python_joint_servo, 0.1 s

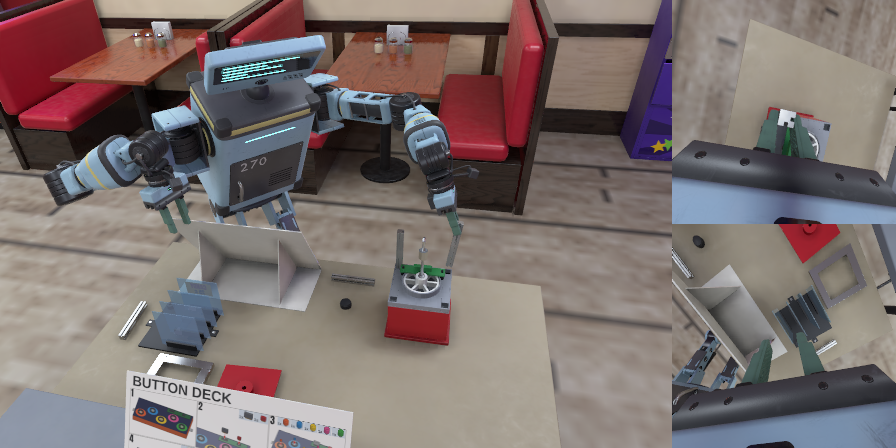R joints 115 82 -60 126 104 -104 22, 374 -374 346, 16 7 -99, 42 -91 0, 35. L joints 125 24 -99 57 80 -77 81, 725 258 265, 37 17 -92, 69 -71 15, 18. Torso joints 415. Base. Camera 1483 -569 1074, -70 42 -58, 54 84 -5
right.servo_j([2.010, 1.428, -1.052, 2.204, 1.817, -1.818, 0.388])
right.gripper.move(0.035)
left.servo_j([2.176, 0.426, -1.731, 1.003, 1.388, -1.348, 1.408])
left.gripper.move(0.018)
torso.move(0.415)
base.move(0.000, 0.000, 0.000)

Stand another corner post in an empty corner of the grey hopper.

left.servo_j([2.172, 0.418, -1.726, 0.988, 1.393, -1.345, 1.402])
left.gripper.move(0.000)
